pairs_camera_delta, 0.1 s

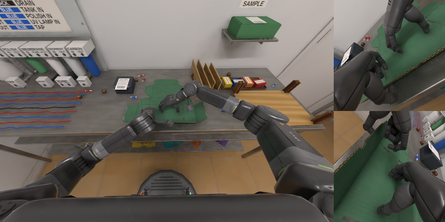R 18 1 696, -1 53 85, -100 -4 1, 82, tips 13 -2 125, 20 93 126, 4 96 125, -12 96 121, -27 97 106. L -81 53 634, -5 49 87, -2 87 -49, 24, tips 17 -20 105, 16 -74 107, 6 -43 75, -10 -40 66, -22 -39 60. Base. Head -1 51. Camera 575, 0 -60 -80

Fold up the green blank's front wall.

R: position x=+4 y=+15 z=+14 rotation rx=-0.7 ry=-0.2 rz=-0.8 grip=+1 thumb thumb_x=-1 thumb_y=+0 thumb_z=+0 index index_x=+3 index_y=+2 index_z=+0 middle middle_x=+0 middle_y=+0 middle_z=+0 ring ring_x=+0 ring_y=+0 ring_z=+0 little little_x=+0 little_y=+0 little_z=+0 | L: position x=+4 y=-30 z=+13 rotation rx=+0.1 ry=-0.1 rz=-0.2 grip=-2 thumb thumb_x=+1 thumb_y=+0 thumb_z=-1 index index_x=+0 index_y=+0 index_z=+0 middle middle_x=+0 middle_y=+0 middle_z=+0 ring ring_x=+0 ring_y=+0 ring_z=+1 little little_x=+0 little_y=+0 little_z=+1
